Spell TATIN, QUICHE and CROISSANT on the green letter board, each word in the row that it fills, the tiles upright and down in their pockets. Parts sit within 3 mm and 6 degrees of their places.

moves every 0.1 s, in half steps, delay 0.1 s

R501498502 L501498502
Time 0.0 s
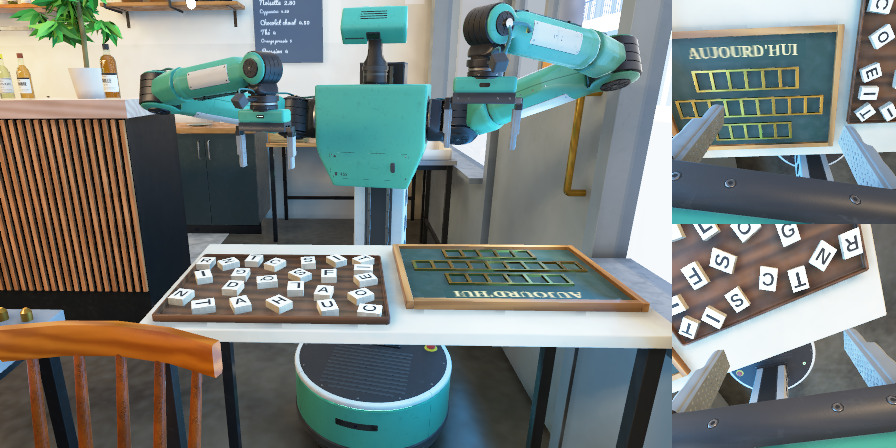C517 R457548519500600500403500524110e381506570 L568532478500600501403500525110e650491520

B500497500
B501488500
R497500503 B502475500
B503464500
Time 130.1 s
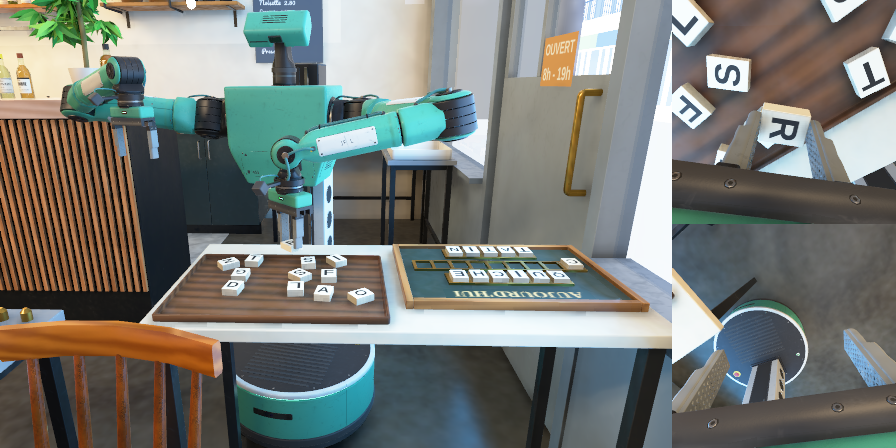C517 R365548559500600500409500542110e298514620 L478593508499600500426499567043e573518517

L619498498500448500500e603506580
L619500498499448498500
L619500498501448497500
L617498498502448499500
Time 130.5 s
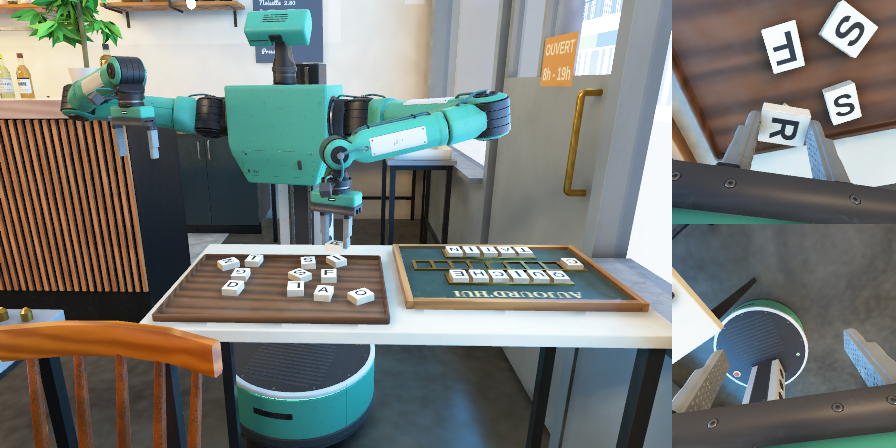C517 R365548559500600500409500542110e298514620 L505593507500600500406500533043e595521537

L617498498500450500500
L619498498499450498500
L619500498499448498500
L617500498500448500500
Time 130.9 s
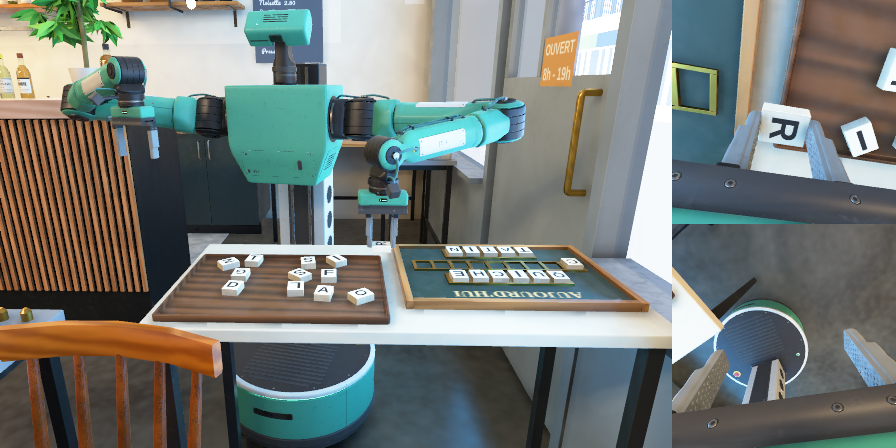C517 R365548559500600500409500542110e298514620 L531593506499600500400499493043e610525560

L617498498500448500500
L617498498499448498500
L617498498499448498500e515518575
L615498499500450500500e511524568
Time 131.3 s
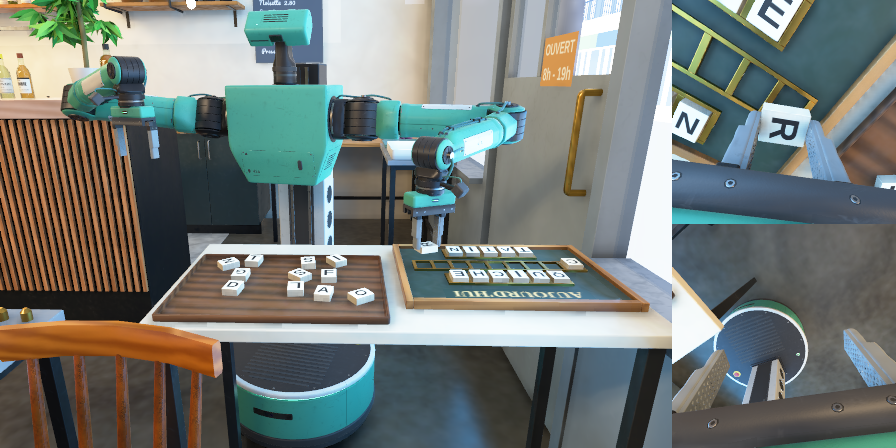C517 R365548559500600500409500542110e299514620 L554593505499600500409499459043e615528575

L617498498500450500500
L619498498499448498500
L617498498499448498500
L615498499499448498500e501510531
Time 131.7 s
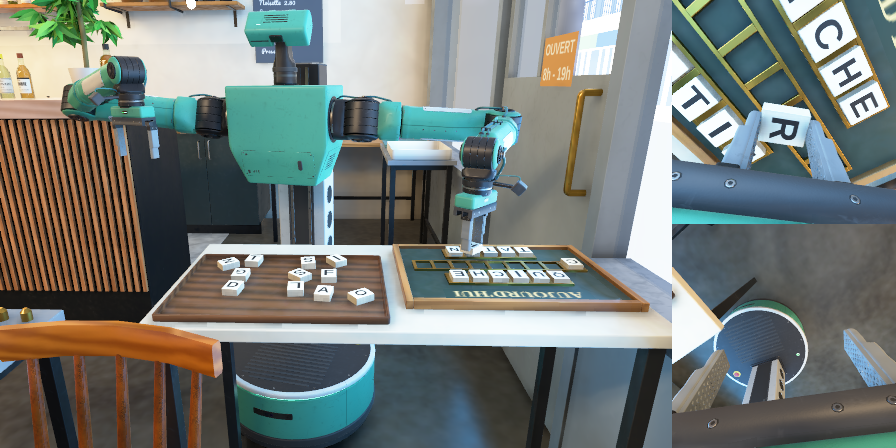C517 R365548559500600500409500542110e299514620 L584593504499600500436500423043e618532592

L615498499500448500500e501510523
L617502498500448500500e500504515
L615508497499450498500e500504506
L596512497499458498500
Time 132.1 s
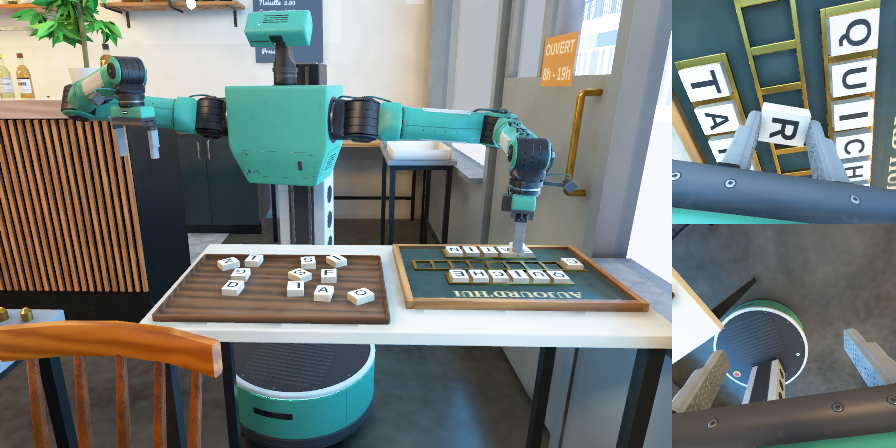C517 R365548559500600500409500542110e299514620 L607594503499600500467500406043e618534596

L577514499499466498500
L551514501499478498500
L528510502499486498500
L511504501
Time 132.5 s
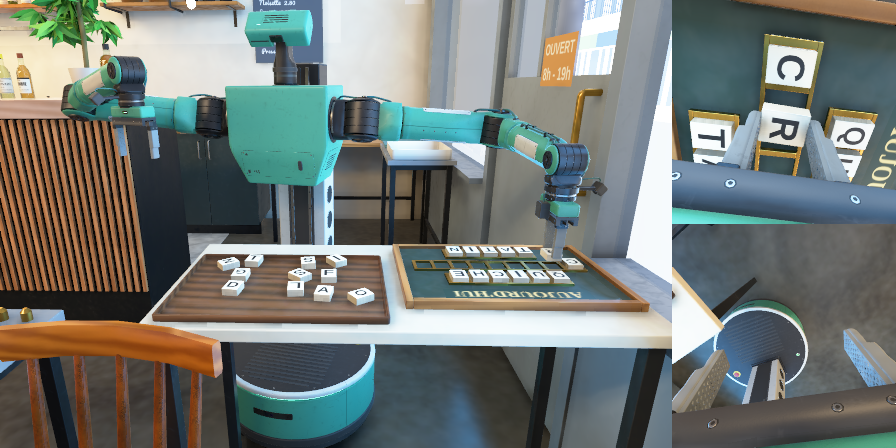C517 R365548559500600500409500542110e299514620 L625598503500600500494500400043e618533595

hold
hold
hold
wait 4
L496502501
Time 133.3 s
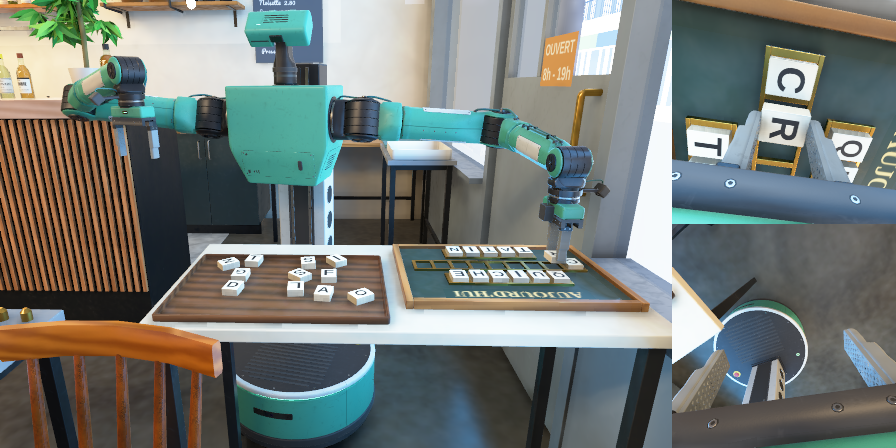C517 R365548559500600500409500542110e299514620 L626598502500600500495500400043e618533595

L494508500
L496514501
L499516503
L499514503
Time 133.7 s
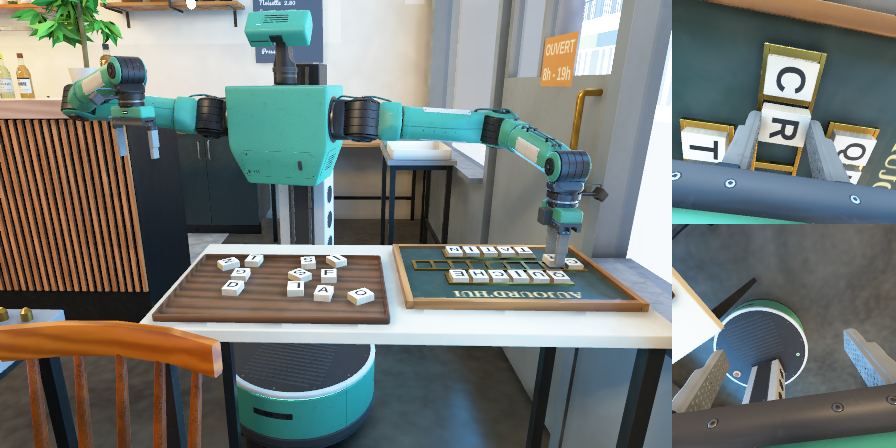C517 R365548559500600500409500542110e299514620 L625601502500600500495500400043e618533595

L499510503
hold
hold
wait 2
L501500502500500500510
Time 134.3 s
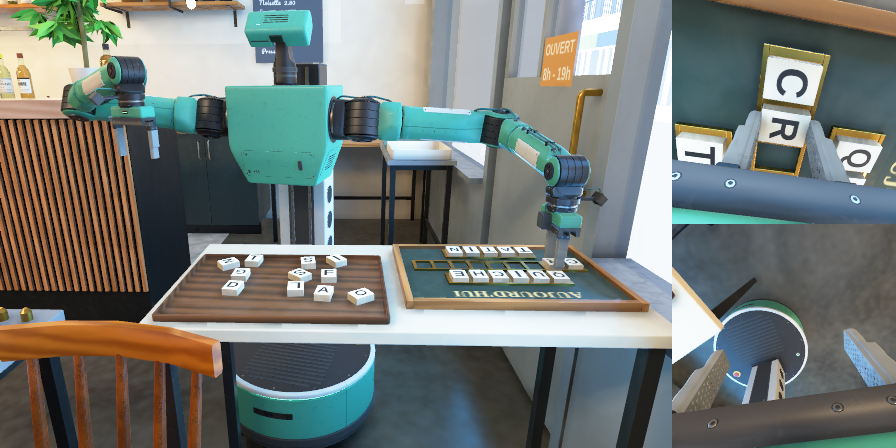C517 R365548559500600500409500542110e299514620 L625603502500600500495500400043e618533594

L501500502500500500508
hold
L498496501
L498488501
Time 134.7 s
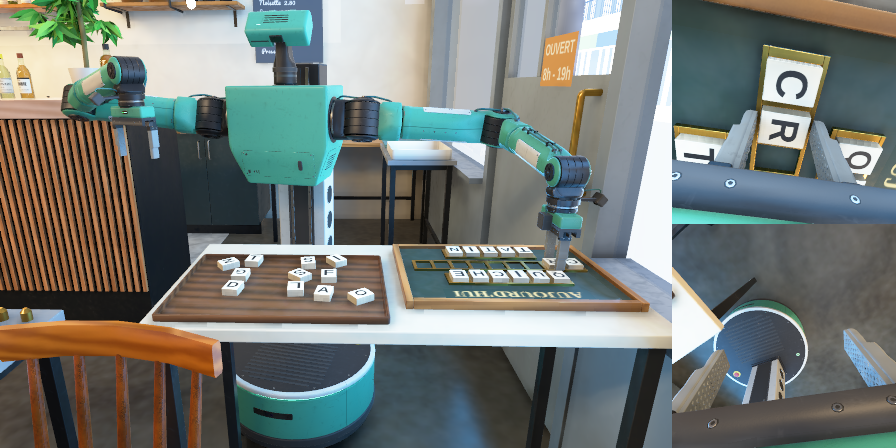C517 R365548559500600500409500542110e299514620 L625604502500600500495500400051e618533594

L499474503
L494466502
L483470499500502500500
L465476490500508500500
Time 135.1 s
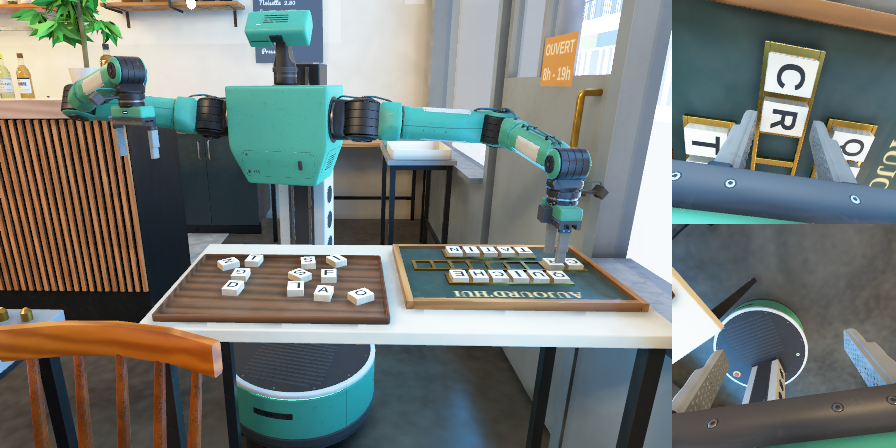C517 R365548559500600500409500542110e299514620 L624598502500600500495500400051e618533595

L444478482500514500500e498504482
L423482476500518500500
L407488471500522500500
L397492468500526500500
